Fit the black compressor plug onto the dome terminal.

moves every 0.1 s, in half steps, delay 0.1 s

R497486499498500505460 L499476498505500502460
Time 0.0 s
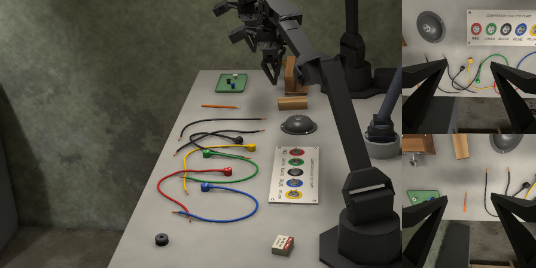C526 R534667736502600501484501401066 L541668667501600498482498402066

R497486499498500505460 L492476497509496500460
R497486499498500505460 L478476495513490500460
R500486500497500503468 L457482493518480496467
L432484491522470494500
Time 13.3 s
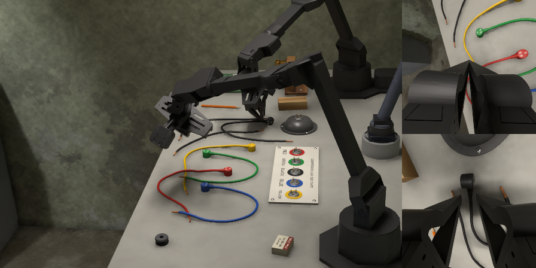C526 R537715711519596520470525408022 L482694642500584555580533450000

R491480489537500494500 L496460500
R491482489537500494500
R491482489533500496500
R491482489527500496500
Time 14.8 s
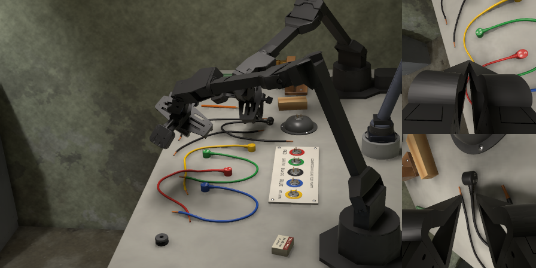C526 R536714710527582550475556421022 L482694642500584555580533450000

R505506511491506495500
R501498511491504500500
R499488507493502503500
hold
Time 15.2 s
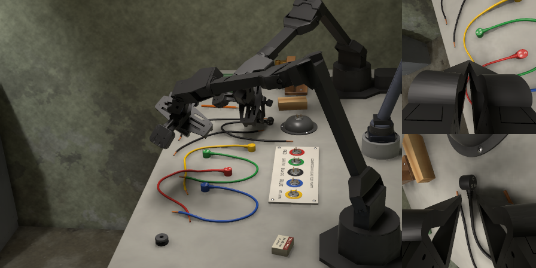C526 R538718712532582547475555421022 L482694642500584555580533450000

hold
hold
hold
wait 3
R492472497494500505478
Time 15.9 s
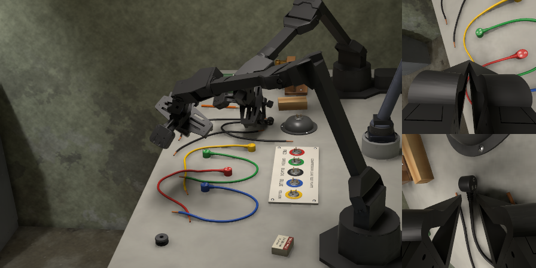C526 R538718712532583547475555420022 L482694642500584555580533450000

hold
hold
hold
hold
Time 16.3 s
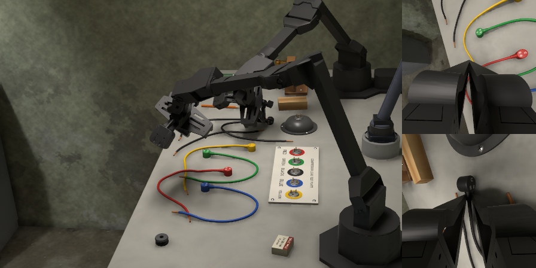C526 R538718712531583547475555420008 L482694642500584555580533450000

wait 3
R495466498492500506500
R498454496485498505500
R502440495474494505500
R507426492463492506500
R509420491457492507500
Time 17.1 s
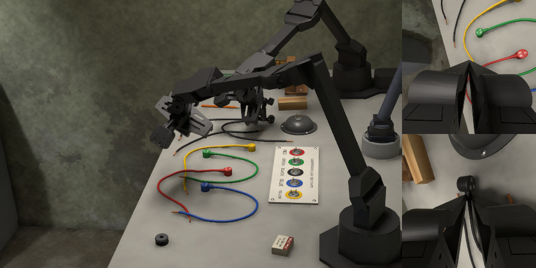C526 R539715712531585542477549416008 L482694642500584555580533450000

R512422488453492508500
R514430487453492508500
R514438487453492508500
R514446487452492506500
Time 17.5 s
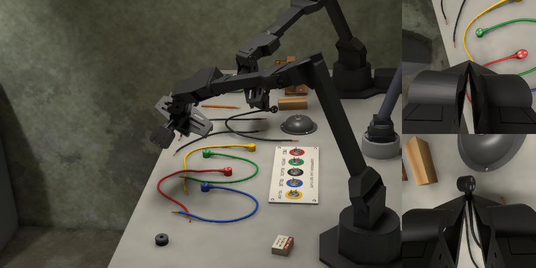C526 R542707710528593523481529406008 L482694642500584555580533450000

R512452488452492506500
R512458488452492506500
R514462487453492508500
R516466486453492508500
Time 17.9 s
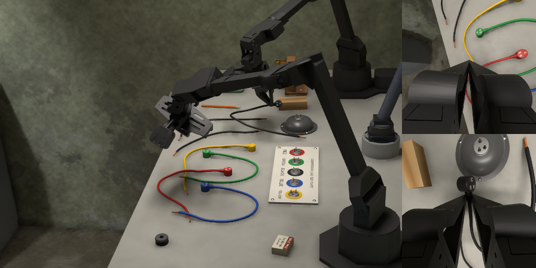C526 R544703708527596502486506401008 L482694642500584555580533450000

R516468486452492506500
R516470486452492506500
R515472489452492506500
R515474489452492506500
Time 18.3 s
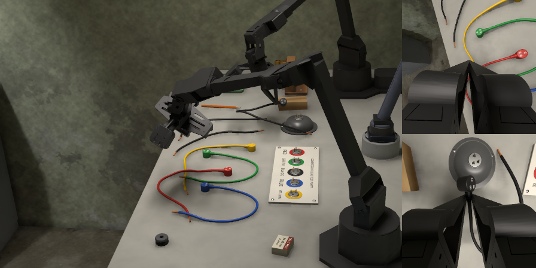C526 R548702707526594480492482402008 L482694642500584555580533450000

R515474489452492506500
R515476489452494506500
R515478489454494506500
R514480487454494506500
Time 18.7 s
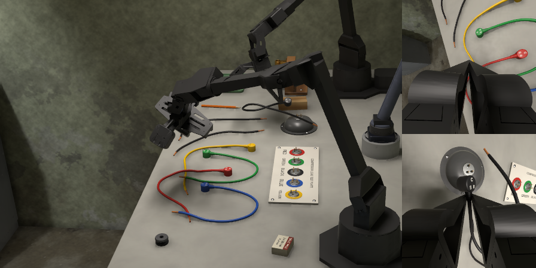C526 R551701705527587460498459409008 L482694642500584555580533450000

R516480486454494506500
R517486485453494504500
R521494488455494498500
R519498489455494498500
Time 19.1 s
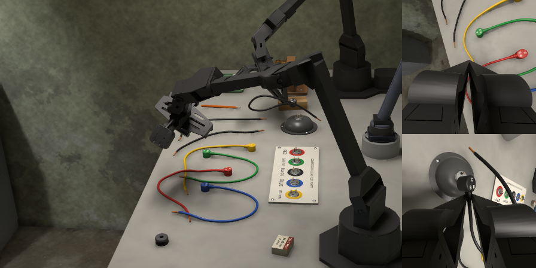C526 R554701704530576442503438421008 L482694642500584555580533450000

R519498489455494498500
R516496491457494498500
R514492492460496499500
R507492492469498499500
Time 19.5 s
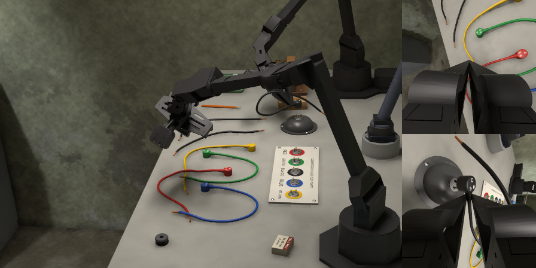C526 R558702702534560428507422438008 L482694642500584555580533450000

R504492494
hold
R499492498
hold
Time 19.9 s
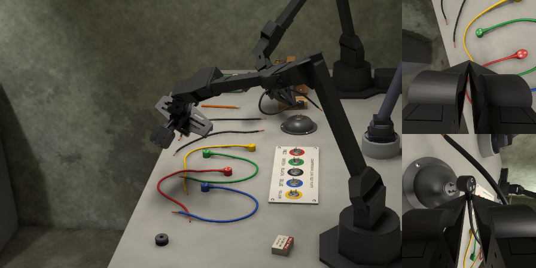C526 R559702701534553422506416446008 L482694642500584555580533450000

hold
hold
hold
R492486497498510510500
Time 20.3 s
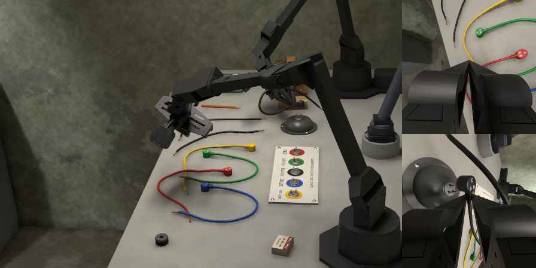C526 R559702701535553422506416446008 L482694642500584555580533450000

R486482493499520516500
R481482491501528522500
R482486489502528523500
R490502492503520516500
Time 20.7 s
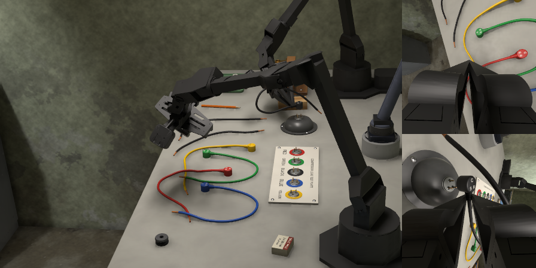C526 R557702701523556420505417444008 L482694642500584555580533450000

R497514493502512508500
R500512496
R500504496498502501500
hold
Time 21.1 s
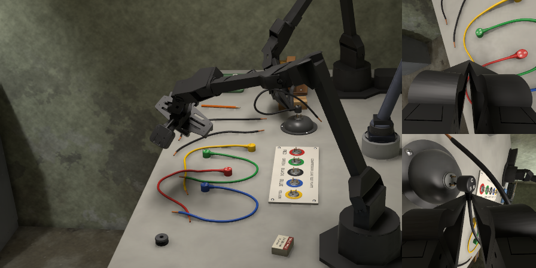C526 R556705701515558420505419442008 L482694642500584555580533450000

hold
hold
R500494496
hold
hold
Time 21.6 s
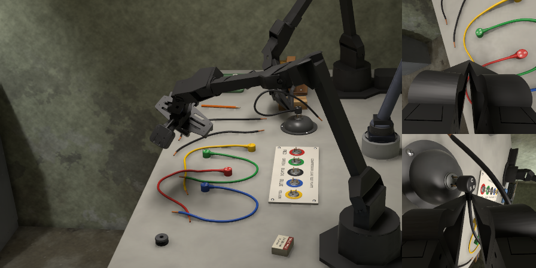C526 R556705701515558420504419442008 L482694642500584555580533450000

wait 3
R496486500497500503500
R495482503496502506500
R496490502
R498500501497502503500
R499502498498500501500
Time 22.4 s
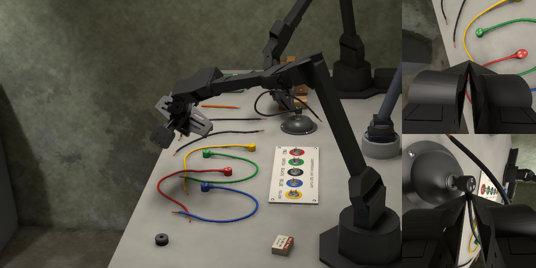C526 R556706701515558420504419442008 L482694642500584555580533450000

R500502496498500501500
R501494497497500503500
R503484497496500506500
R505484497
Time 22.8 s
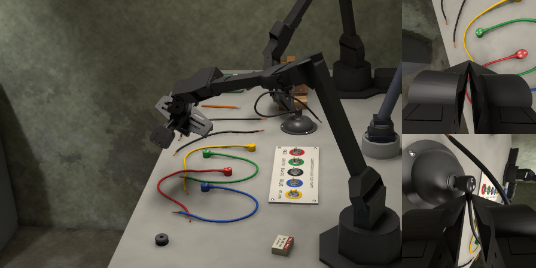C526 R556706701514558419504418442008 L482694642500584555580533450000

hold
R497488497
R488490499497500503500
R481492498
R478494499
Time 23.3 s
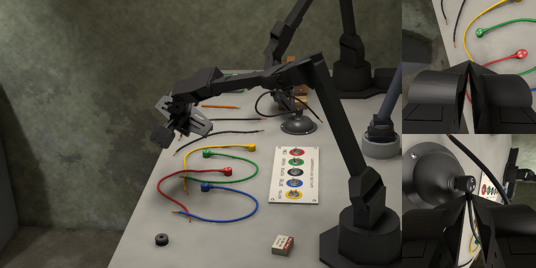C526 R557706701514558420504418442008 L482694642500584555580533450000

R487506501500500509500
R498516505503500516500
R503516505
R503514507
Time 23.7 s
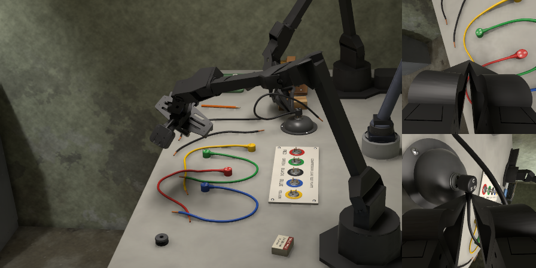C526 R556707701514558420507418443008 L482694642500584555580533450000

R503512507505500506500
hold
hold
hold
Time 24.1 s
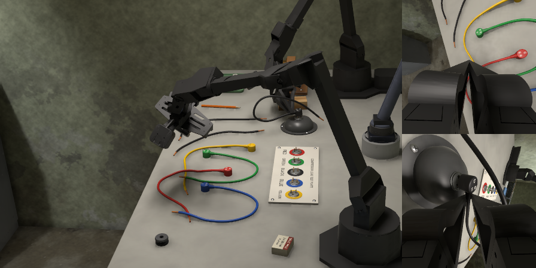C526 R556708701511558419508418443008 L482694642500584555580533450000

hold
hold
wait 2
R503512505502498510500
R501512506499498518500
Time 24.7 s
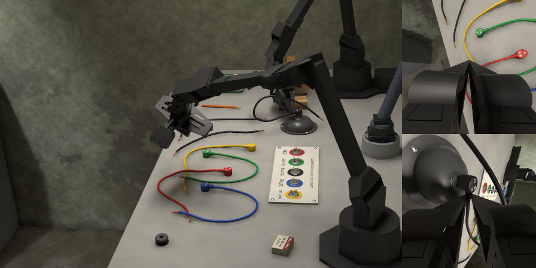C526 R556708701510558419509418443008 L482694642500584555580533450000

R501512506498500521500
R499508507498500521500
R496496502496500515500
R493484494494500511511
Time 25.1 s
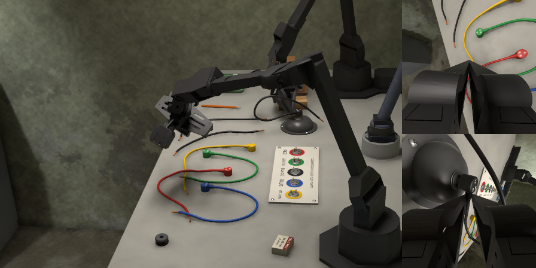C526 R556707701505556417516418446008 L482694642500584555580533450000

R493482494
hold
R495482494
R494480496
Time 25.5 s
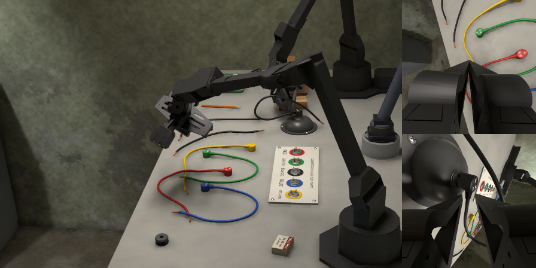C526 R556707701504555417518418446019 L482694642500584555580533450000

R496472506
R497464517500500504500
R495452518511502504500
R495448513524502504500
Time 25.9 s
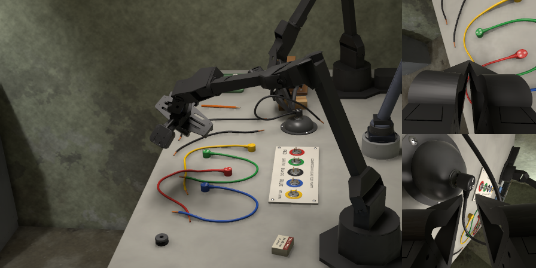C526 R556705703505557418517418445019 L482694642500584555580533450000

R497448503534500507500
R499450494538498507513
R502454490540496506500
R504458489542496505500
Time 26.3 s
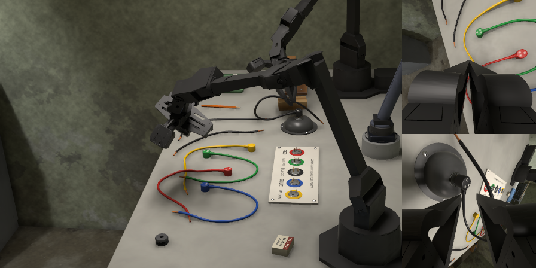C526 R558700704506573432513432428032 L482694642500584555580533450000

R504468489544496504500
R506478489547496501500
R507482490546496499500
R507484490546496499500
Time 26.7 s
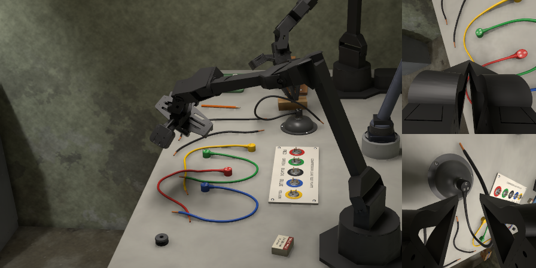C526 R560698703509588453512452413032 L482694642500584555580533450000

R507490490544496500500
R507492490544496500500
R507494490544496500500
R507494490544498500500
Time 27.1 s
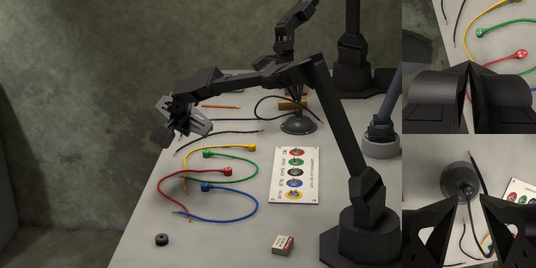C526 R562699703512597477511476404032 L482694642500584555580533450000

R506494489540498501500
R504494489534498502500
R499492489522498501500
hold
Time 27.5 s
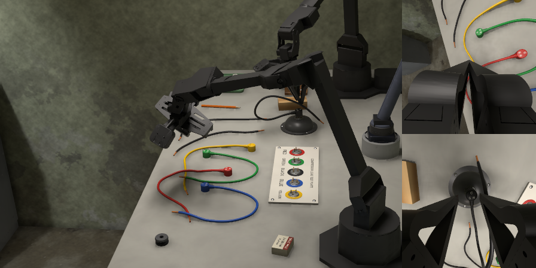C526 R564700703513599499512497401032 L482694642500584555580533450000

R494488492
hold
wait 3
R492492488496500502480
R492498486496500500500
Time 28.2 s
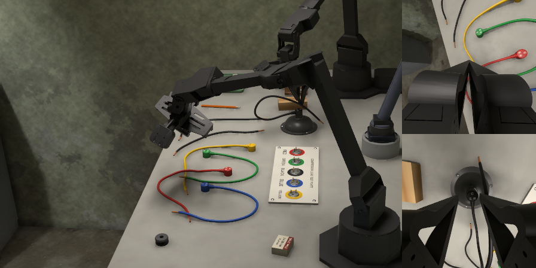C526 R564700703514599501512499401031 L482694642500584555580533450000

R494508487495500498500
R498514490497500497500
R499514494497500497500
R499514498
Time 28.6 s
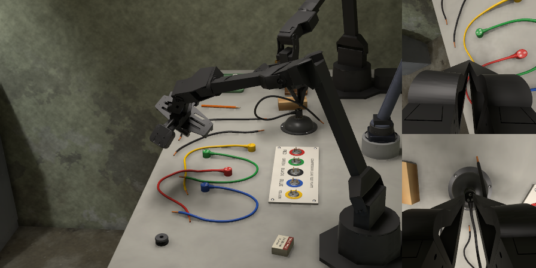C526 R564703701516599501512499401012 L482694642500584555580533450000

R501516502499500498500
R502518504502500499500
R501522506504500498500
R504528509505498497500
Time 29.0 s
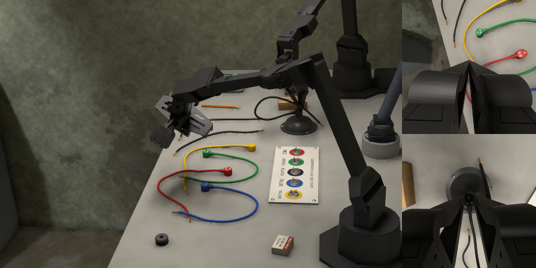C526 R564705701517599501512498401012 L482694642500584555580533450000

R506536513507498497500
R507544515
R508548516509498496500
R508550516
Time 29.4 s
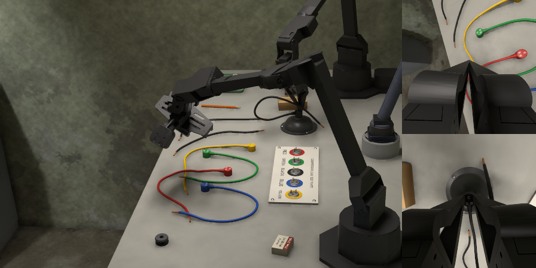C526 R565706702517599501512499401012 L482694642500584555580533450000

R505542515
R505538515
R503532512507498497500
R502524508504500498500
R501520506
R500516504502500499500
R500514504
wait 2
R494494496496500502500
R488478492494500505519
R487474491
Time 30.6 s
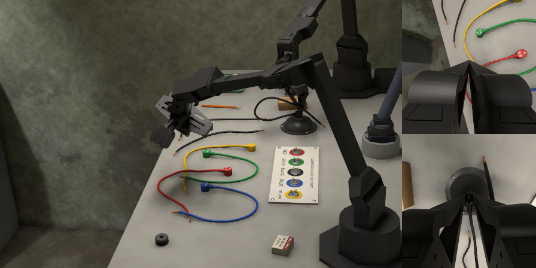C526 R565707702517599501512499401012 L482694642500584555580533450000

hold
R489474490494500505500
R489478490
R488490492495500498500
R487504491497500493500
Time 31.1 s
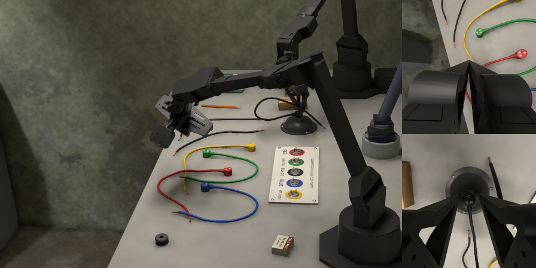C526 R564706702517599501512498401031 L482694642500584555580533450000

R486512493499500487500
R484514494499500487500
R486506493498500492500
hold
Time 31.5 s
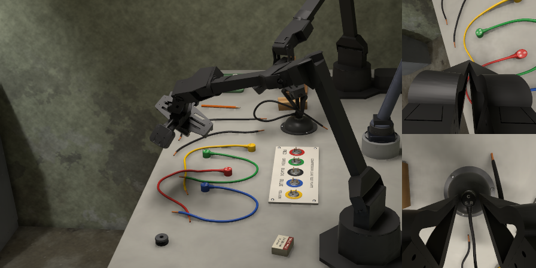C526 R564709702524597501512498401031 L482694642500584555580533450000

hold
R491488491496500502468
hold
R492488493
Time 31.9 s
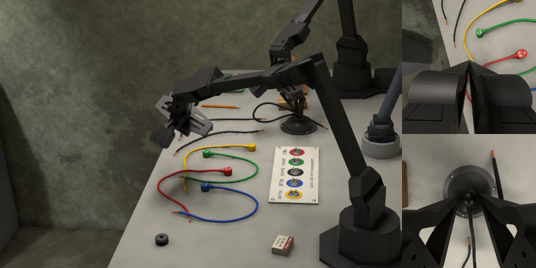C526 R563710701525597502512499401025 L482694642500584555580533450000

hold
hold
R495486494
R495482494495500504500
R493474490494500507500
R492466486493502508500
R491462484
R491460484491502509500
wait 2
R492472488492500506500
R495480494495500504513
R495484494
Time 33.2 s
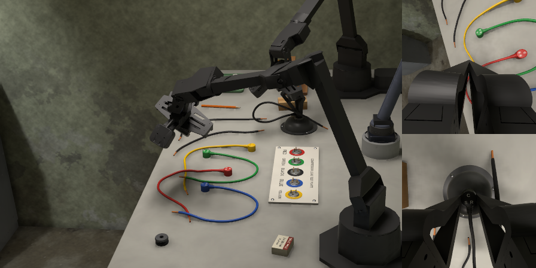C526 R563710701525597502512499401021 L482694642500584555580533450000

hold
hold
R495480494
R492466493494500505500
R490448492494502507500
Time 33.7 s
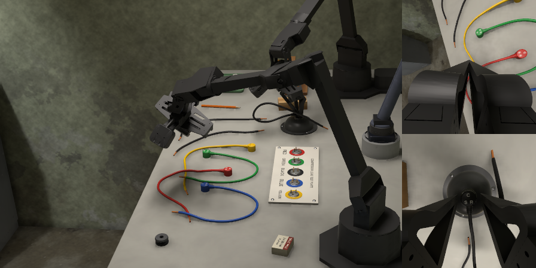C526 R563710701525597502512499401034 L482694642500584555580533450000

R484428490493502508500
R482410489
R482396490
R481386493
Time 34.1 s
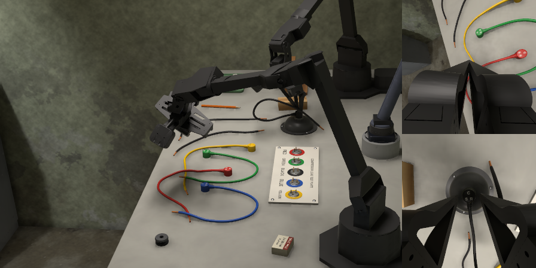C526 R563704701525597502512499401034 L482694642500584555580533450000

R483372497
R484364499
R485362500
R487368501
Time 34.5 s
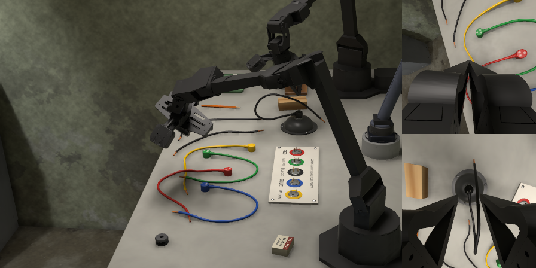C526 R561690701525597502512499401034 L482694642500584555580533450000

R487384501
R489402501
R490426498495502504500
R492446497
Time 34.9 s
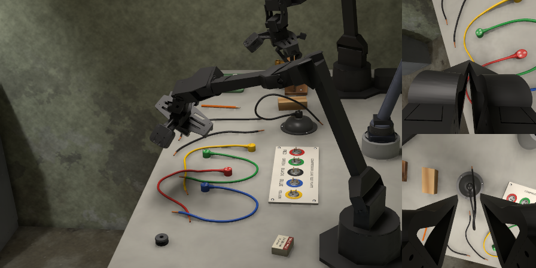C526 R560675701525597502512499401034 L482694642500584555580533450000

R492462497
hold
hold
R495482498496502502500
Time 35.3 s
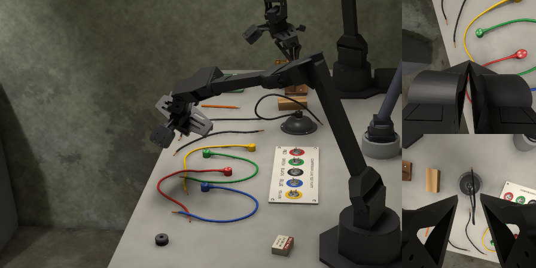C526 R560670701524597501512498401034 L482694642500584555580533450000

hold
hold
hold
hold
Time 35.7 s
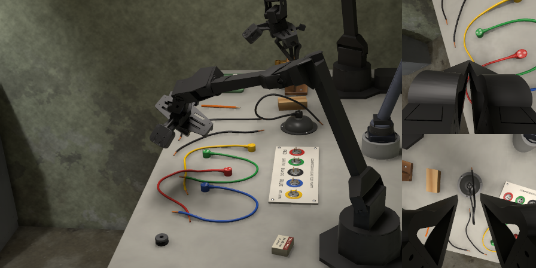C526 R560669701525597501512498401034 L482694642500584555580533450000

hold
hold
hold
hold
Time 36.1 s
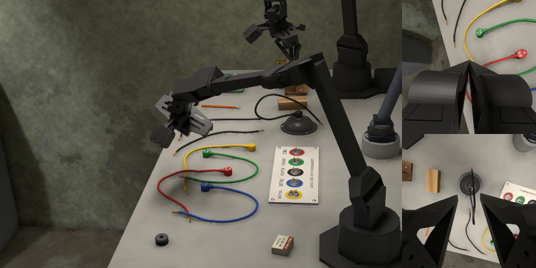C526 R560669701525597501512498401034 L482694642500584555580533450000

hold
hold
hold
hold
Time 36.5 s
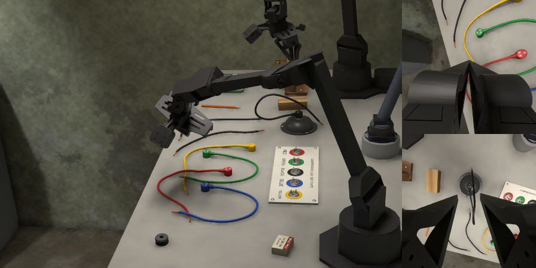C526 R560669701525597501512498401034 L482694642500584555580533450000

done
